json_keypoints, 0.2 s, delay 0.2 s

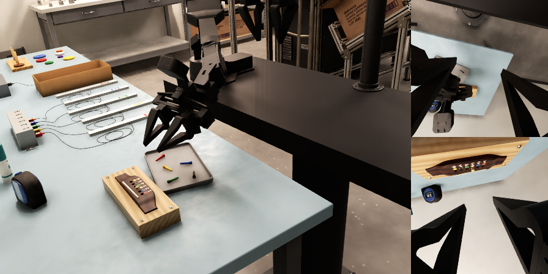R 542 24 118, 90 16 -42, -18 98 -1, 40. L 283 76 277, 2 6 -100, 8 100 6, 66. Camera 816 633 449, -49 -75 -45, -81 58 -10
{"right": {"points": [434.6, 5.0, 168.3, 547.3, -5.9, 118.4, 536.7, 53.5, 117.9]}, "left": {"points": [279.9, 68.7, 397.0, 286.1, 118.5, 279.8, 279.5, 32.9, 274.7]}}

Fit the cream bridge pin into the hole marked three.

{"done": true}
